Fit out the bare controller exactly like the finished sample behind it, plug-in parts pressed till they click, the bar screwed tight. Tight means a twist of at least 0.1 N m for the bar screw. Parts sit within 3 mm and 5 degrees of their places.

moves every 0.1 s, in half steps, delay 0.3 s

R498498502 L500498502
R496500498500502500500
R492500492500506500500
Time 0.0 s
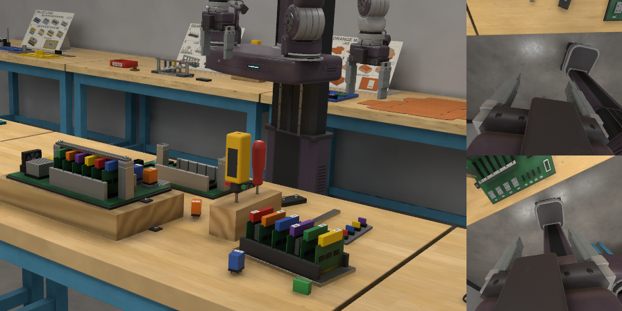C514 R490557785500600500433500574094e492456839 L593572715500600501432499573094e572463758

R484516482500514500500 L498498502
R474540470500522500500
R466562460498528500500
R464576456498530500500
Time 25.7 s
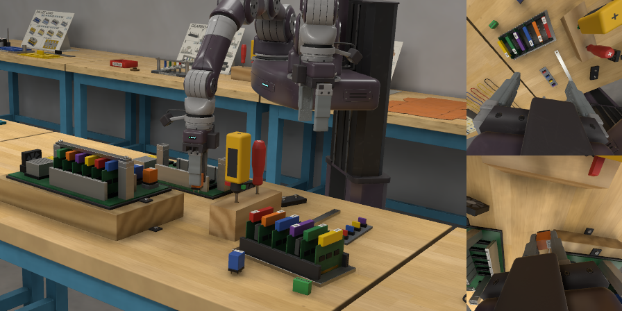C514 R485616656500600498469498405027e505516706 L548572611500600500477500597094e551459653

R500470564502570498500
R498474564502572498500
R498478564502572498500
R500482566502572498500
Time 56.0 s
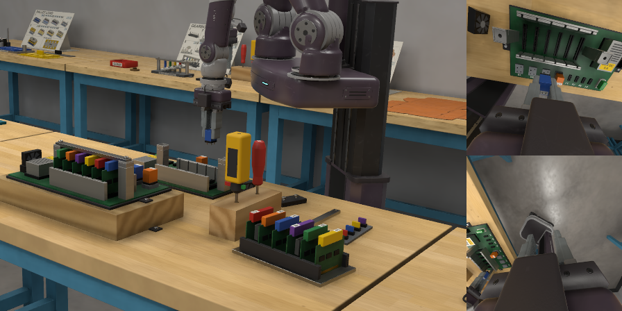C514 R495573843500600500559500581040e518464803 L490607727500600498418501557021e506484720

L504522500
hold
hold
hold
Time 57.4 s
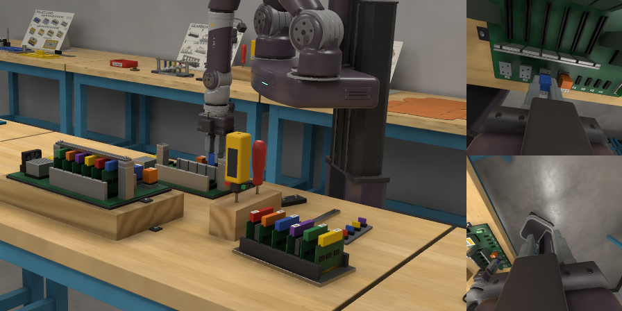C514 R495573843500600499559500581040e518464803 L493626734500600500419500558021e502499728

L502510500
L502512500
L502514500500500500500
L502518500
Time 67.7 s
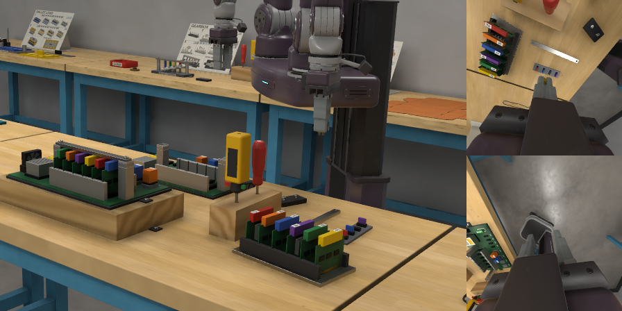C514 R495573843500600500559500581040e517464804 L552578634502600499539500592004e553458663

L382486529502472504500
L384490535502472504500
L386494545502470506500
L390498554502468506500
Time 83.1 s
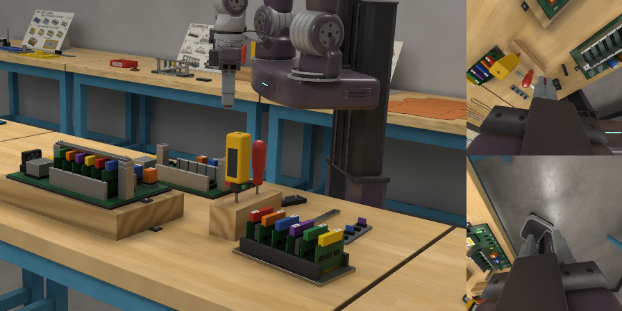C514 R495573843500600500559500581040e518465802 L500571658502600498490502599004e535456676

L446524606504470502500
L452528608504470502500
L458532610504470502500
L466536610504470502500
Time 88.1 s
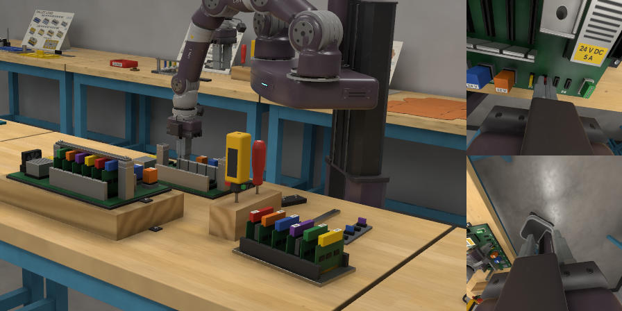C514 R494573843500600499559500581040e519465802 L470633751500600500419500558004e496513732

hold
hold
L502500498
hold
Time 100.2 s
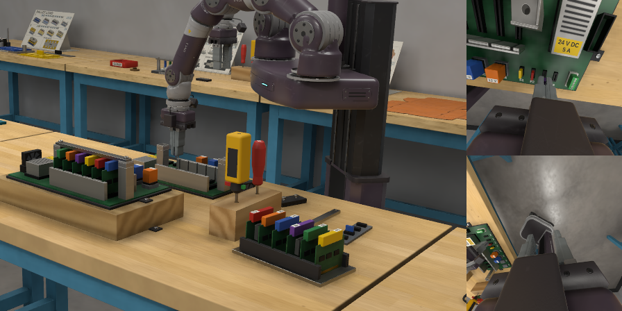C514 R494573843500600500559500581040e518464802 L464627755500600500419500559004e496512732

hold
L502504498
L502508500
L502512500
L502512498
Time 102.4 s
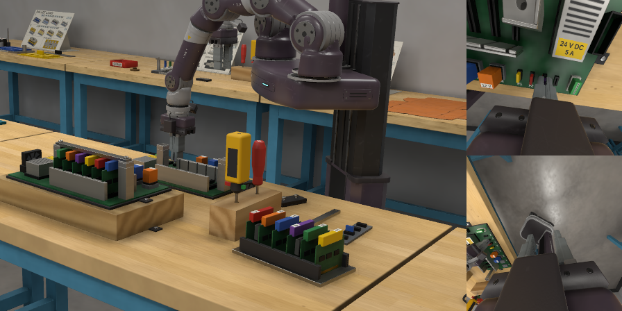C514 R495573843500600499559500581040e518465803 L464631755500600499419500558004e495516732

L504504502
L502504500
L500504498
L500504496
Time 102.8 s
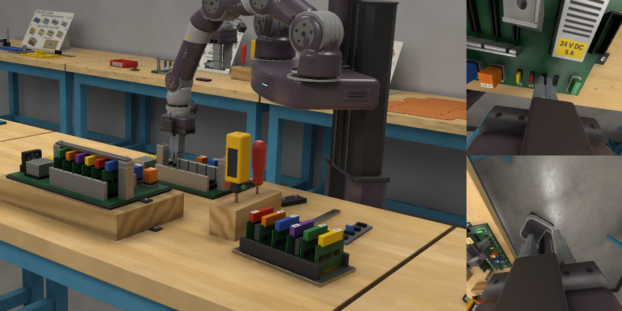C514 R495573842500600500559500581040e518464803 L464631755500600499419500558004e495516733

hold
hold
L500504498
L502504500
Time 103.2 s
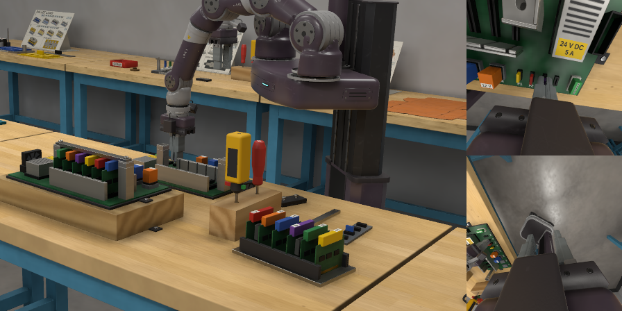C514 R495573843500600499559500581040e518464803 L464631755500600500419500558004e495516732

hold
hold
hold
L502508500
L502514500
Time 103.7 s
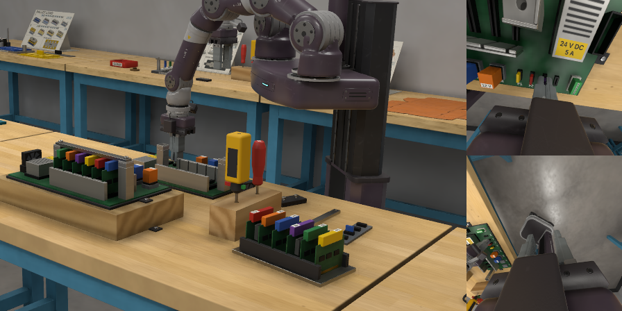C514 R495573843500600500559500581040e518464803 L464631755500600499419500558004e495516732

L502518500
L502522500
hold
L502524500
hold
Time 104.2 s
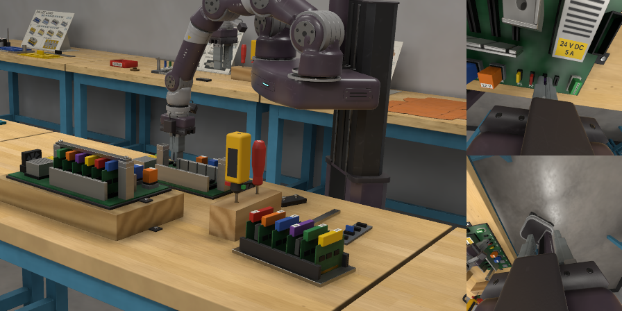C514 R495573842500600500559500581040e518464803 L464631755500600499419500558004e495516732

hold
L502514500
L502506500
L500504500
L498504498
hold
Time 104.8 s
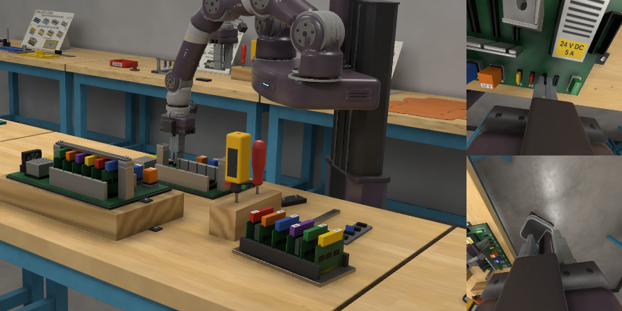C514 R495573842500600500559500581040e518465803 L464631755500600499419500558004e495516732

L500504496
hold
L502504496
L504504496
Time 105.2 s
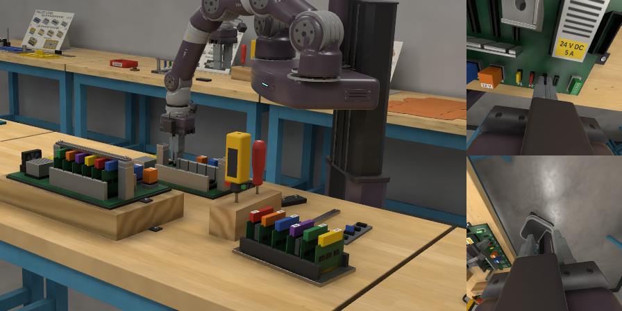C514 R495573843500600499559500581040e518464803 L464631755500600499419501558004e495516732

L506504498
hold
L506504500
L506504502
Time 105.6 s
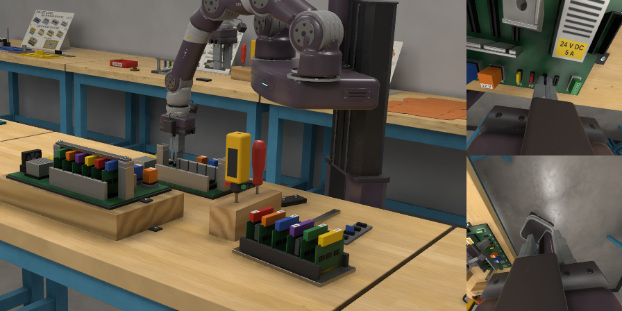C514 R495573843500600499559500581040e518464803 L464631755500600500419500558004e495516732

L504504504
L502504504
hold
L500504504
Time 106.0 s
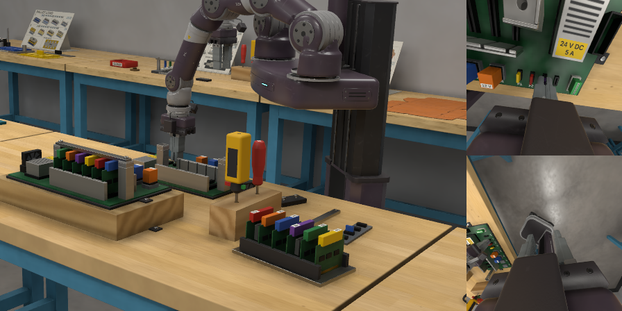C514 R494573843500600500559500581040e518464803 L464631755499600499419500558004e495516732

L498504502
L498504500
hold
L500504500
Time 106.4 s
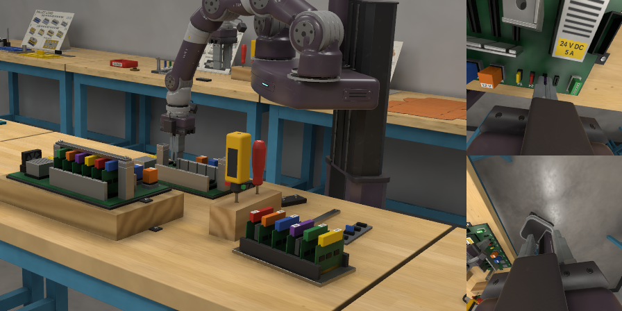C514 R495573843500600500559500581040e518464803 L464631755500600499419501558004e495516732

L502504500
hold
hold
hold
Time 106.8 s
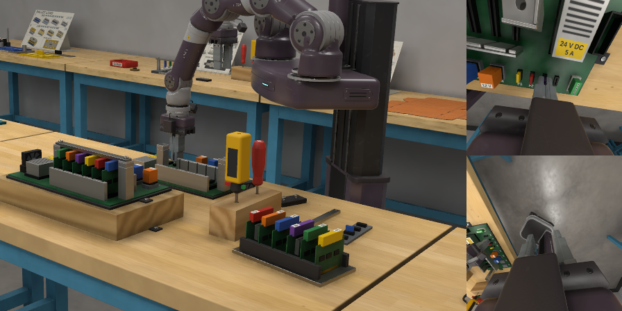C514 R495573843500600499559500581040e518464803 L464631755500600499419501558004e495516732

L502508500
L502514500
L502518500
L502522500
hold
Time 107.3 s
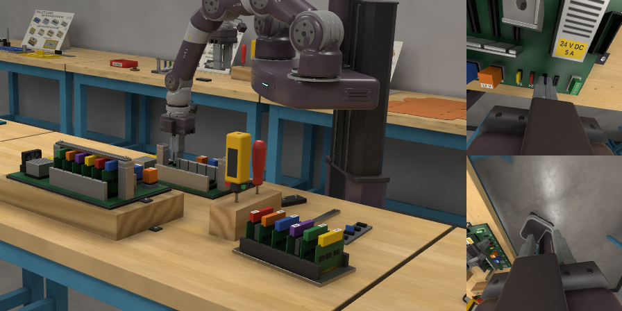C514 R495573843500600500559500581040e518464803 L464631755500600499419500558004e495516732

L502524500
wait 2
L502514500
L502506500
L504504498
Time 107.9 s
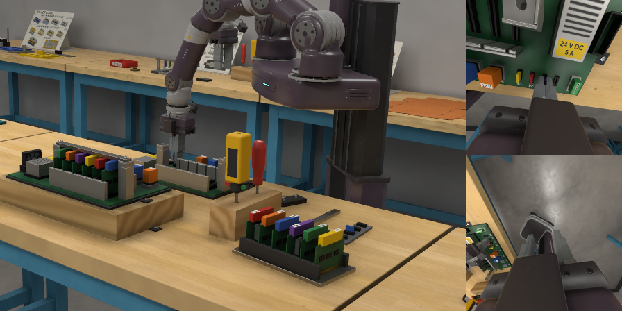C514 R495573842500600500559500581040e518465803 L464632755500600499419500558004e495516732

L508504496
L508504498
L508504502
L508504504
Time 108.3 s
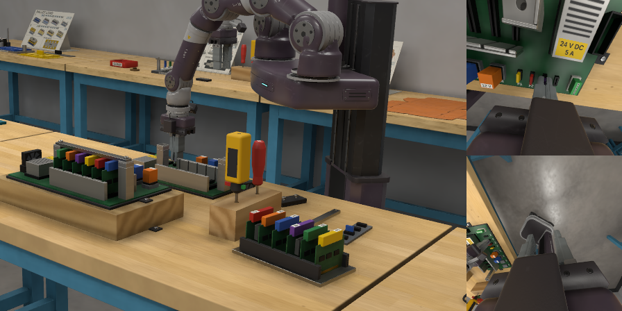C514 R494573843500600499559500581040e518465803 L464632755500600499419500558004e495516732

L506504506
L504504506
L500504506
L498504506
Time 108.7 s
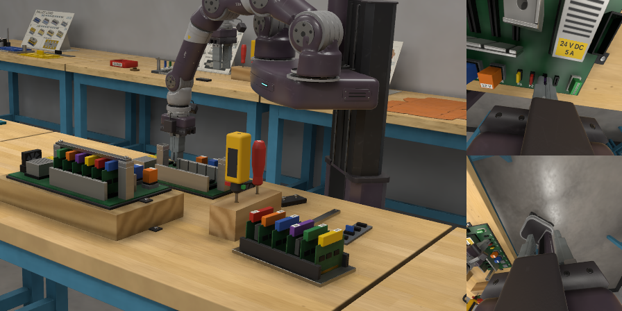C514 R494573842500600500559500581040e518464803 L464631755499600499419500558004e496516733

L496504504
L496504502
L496504498
L496504496
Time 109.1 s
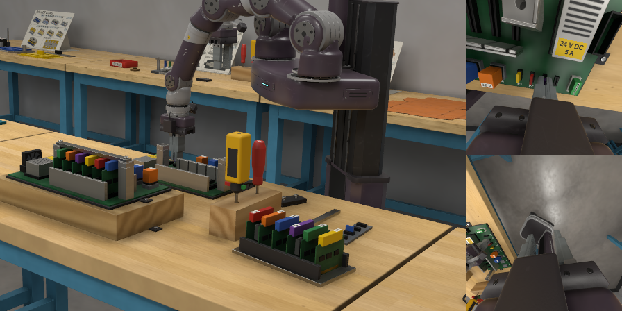C514 R495573843500600500559500581040e518464803 L464631755501600498419501558004e495516733

L498504494
L500504494
L504504494
L506504496500500500500
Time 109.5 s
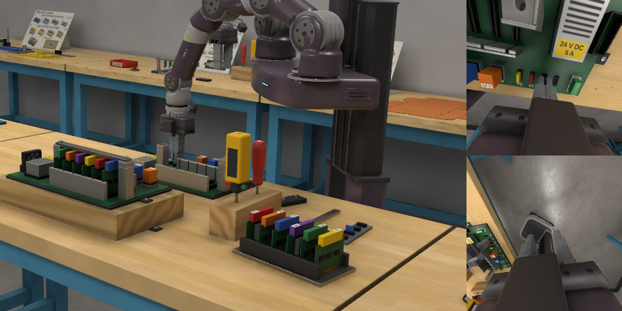C514 R495573843500600499559501581040e518464803 L464632755501600500419501558004e495516732

hold
L504504498
L502504500
hold
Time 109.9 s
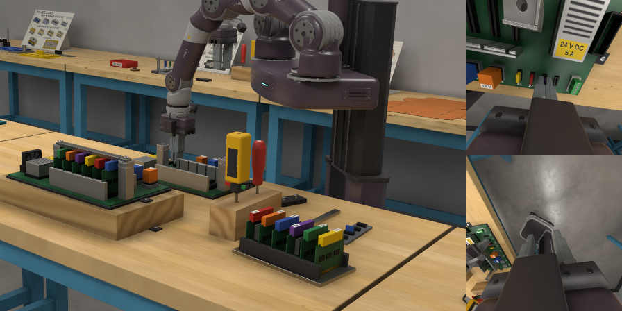C514 R494573843500600499559500581040e518464803 L464632755500600500419500558004e495516732

hold
hold
L502508500
L502514500
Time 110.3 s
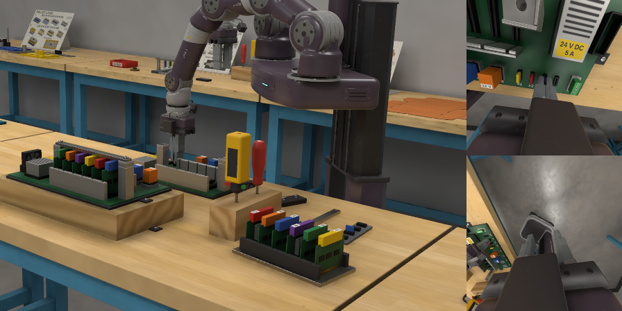C514 R495573843500600500559500581040e518464803 L464632755500600500419500558004e495516732

L502518500
L502522500
hold
L502524500
hold
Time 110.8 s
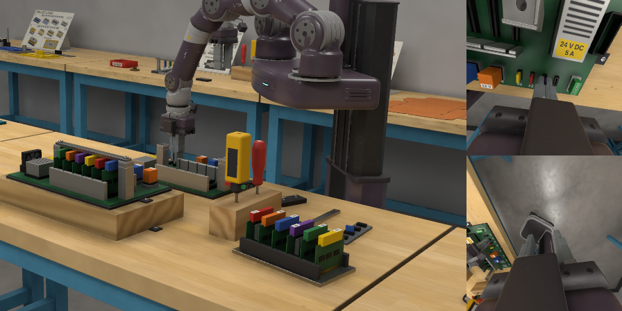C514 R495573842500600500559500581040e518464803 L464632755500600500419500558004e495516732

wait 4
L502512500
L502502500
L502500500
hold
hold
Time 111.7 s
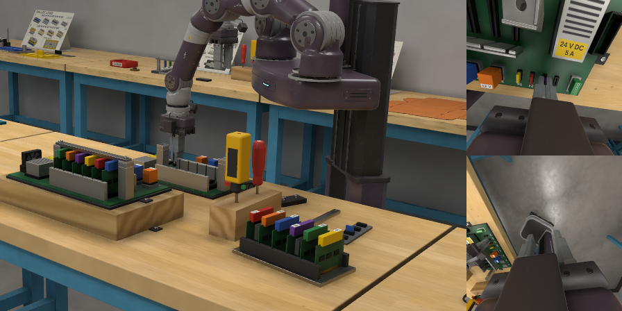C514 R495573843500600500559500581040e518465803 L464632755500600500419500558004e495516732

hold
L502494500
L502488500
L502484500
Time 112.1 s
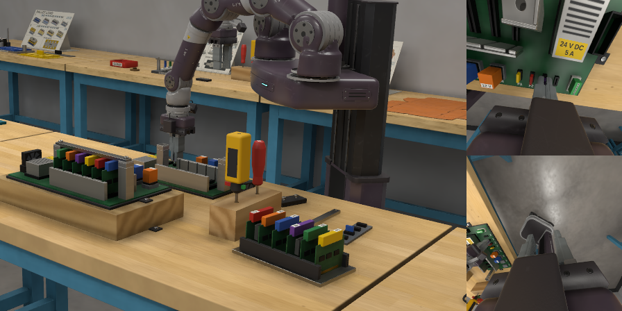C514 R495573843500600500559500581040e518464803 L464632755500600499419501558004e495516732

L502484498
L502490498
hold
hold
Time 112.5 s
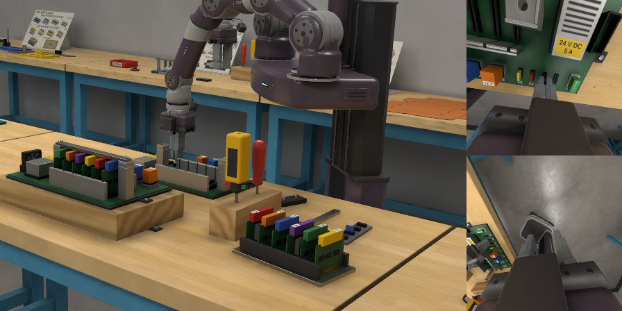C514 R494573843500600499559500581040e518464803 L464630755500600500419500558004e496514732

hold
hold
L502498498
L504498498
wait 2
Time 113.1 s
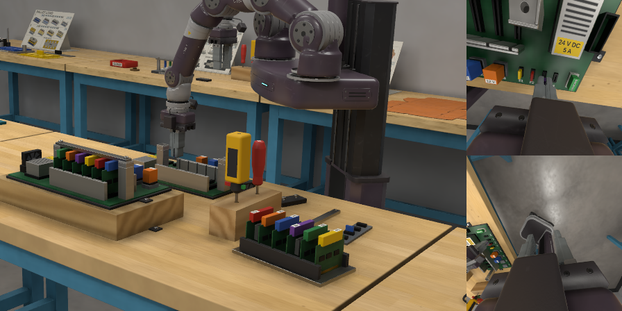C514 R494573843500600499559500581040e518464803 L464628755500600500419500558004e496513732

hold
L500508498
L500514496
L500510496
hold
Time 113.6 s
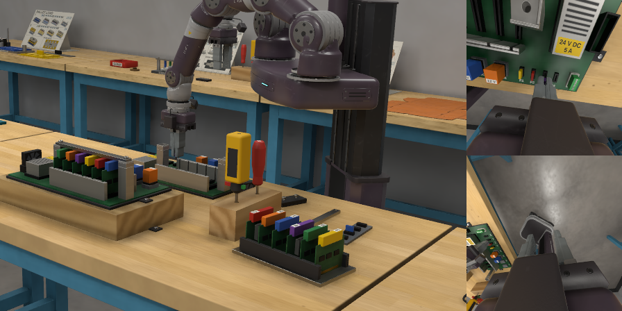C514 R495573843500600499559500581040e518464803 L465628755500600500419500558004e496513732

hold
hold
L502504498
L502510498
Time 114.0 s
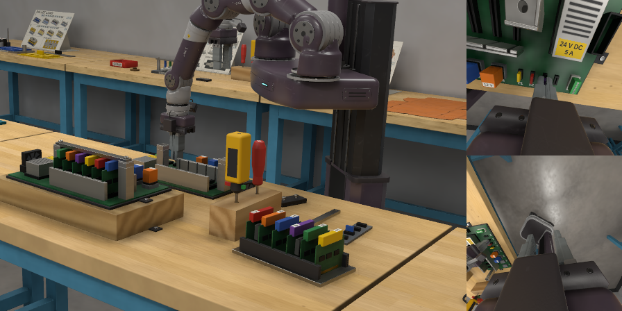C514 R494573843500600499559500581040e518464803 L464631755500600500419500558004e495515732

L502512498
L502514498
L502516498
L502520498
L502522498
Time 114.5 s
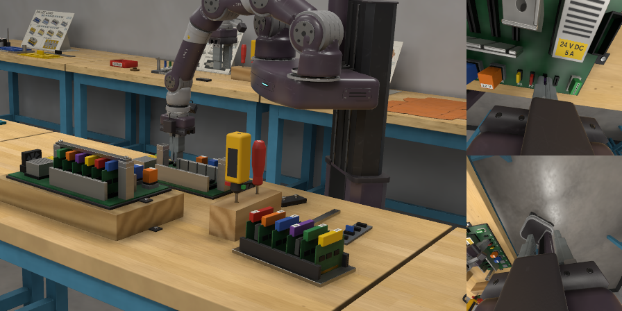C514 R495573843500600499559500581040e518464803 L464632755500600500419500558004e495516732

hold
hold
L502512498
L504502500
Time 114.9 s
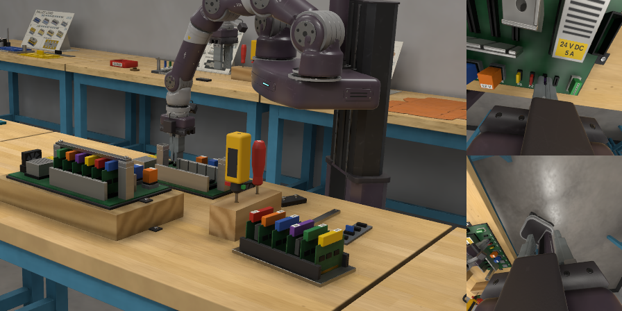C514 R495573843500600499559500581040e518464803 L464632755500600500419500558004e495516732

L504498500
hold
hold
hold
L504502500
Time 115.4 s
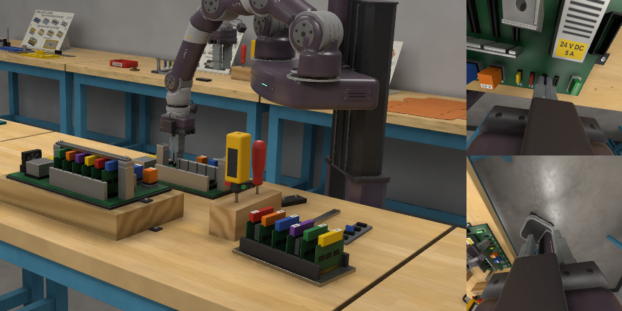C514 R494573843500600499559500581040e518465803 L464632755500600499419501558004e495516732

L502506498
L502508498
L504510496
hold
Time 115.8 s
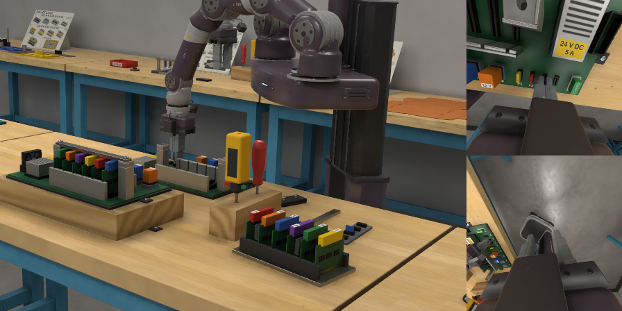C514 R495573843500600500559500581040e518464803 L464631755500600500419500558004e495516732

L504512496
hold
hold
L502508496
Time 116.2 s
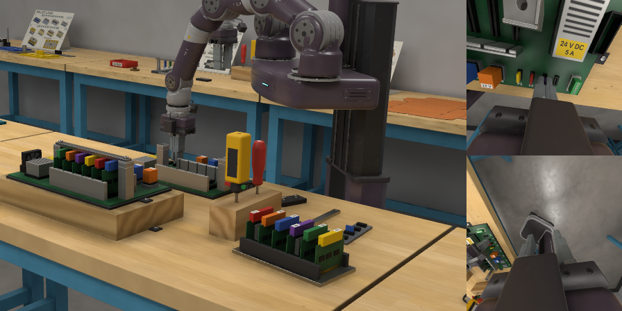C514 R495573843500600499559500581040e518464803 L464631755500600500419500558004e495516732

L502504496
L500504496
L500506496
L500508496
L500512496
L500516496
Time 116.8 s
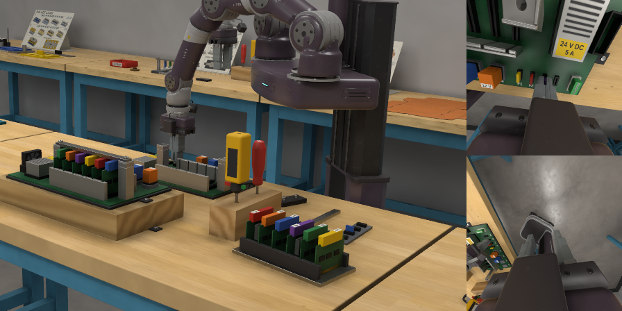C514 R495573843500600499559500581040e518464803 L464631755500600500419500558004e495516732

L500520496
L500522496
hold
hold
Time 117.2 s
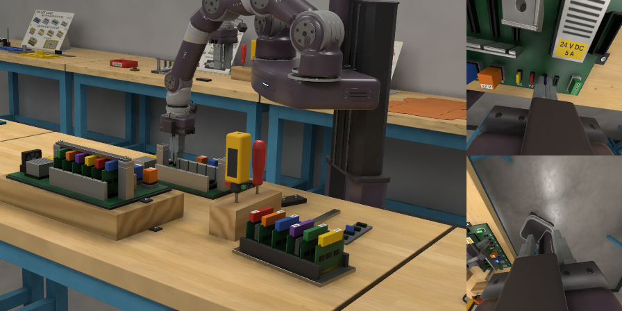C514 R495573843500600500559500581040e518464803 L464632755500600500419500558004e495516732

hold
L502504498
L504498498
L504496498
hold
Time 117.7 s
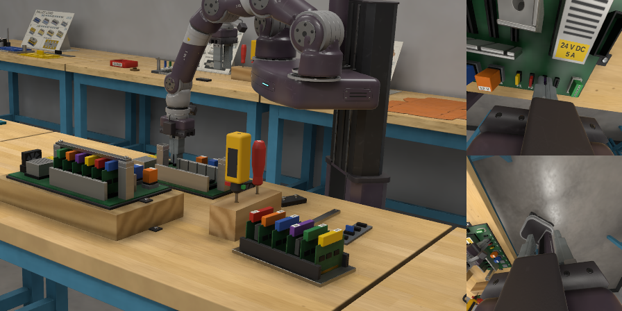C514 R495573843500600499559500581040e518464803 L464633755500600500419500558004e495517732

hold
L502496500500500500514
hold
hold
